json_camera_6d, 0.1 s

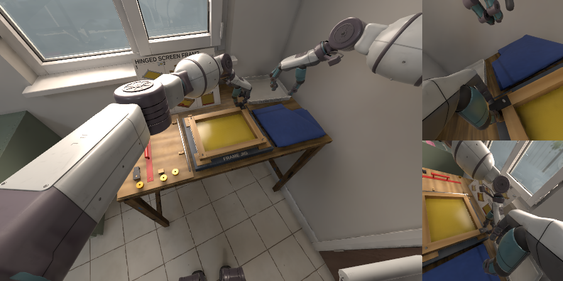R 314 -227 687, 0 60 80, -82 -46 34, 50, tips 22 23 153, 30 93 155, 6 93 154. L 162 -211 880, 2 64 77, -94 27 -20, 4, tips 22 -41 153, 24 -75 154, 9 -56 79. Base. Head -8 54. Camera 641, 0 -59 -80
{"right": {"position": [0.314, -0.227, 0.687], "rotation": [-0.572, 0.658, -0.489, -0.820, -0.456, 0.345], "gripper": 0.050, "thumb": [0.022, 0.023, 0.153], "index": [0.030, 0.093, 0.155], "middle": [0.006, 0.093, 0.154]}, "left": {"position": [0.162, -0.211, 0.880], "rotation": [0.336, 0.720, -0.607, -0.942, 0.270, -0.201], "gripper": 0.004, "thumb": [0.022, -0.041, 0.153], "index": [0.024, -0.075, 0.154], "middle": [0.009, -0.056, 0.079]}, "base": [0.000, 0.000, 0.000], "head": [-0.134, 0.935]}

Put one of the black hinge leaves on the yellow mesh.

{"right": {"position": [0.314, -0.227, 0.687], "rotation": [-0.572, 0.658, -0.490, -0.820, -0.456, 0.345], "gripper": 0.050, "thumb": [0.022, 0.023, 0.153], "index": [0.030, 0.093, 0.155], "middle": [0.006, 0.094, 0.154]}, "left": {"position": [0.162, -0.210, 0.881], "rotation": [0.336, 0.721, -0.607, -0.942, 0.269, -0.201], "gripper": 0.000, "thumb": [0.022, -0.040, 0.153], "index": [0.024, -0.074, 0.154], "middle": [0.009, -0.056, 0.079]}, "base": [0.000, 0.000, 0.000], "head": [-0.133, 0.935]}
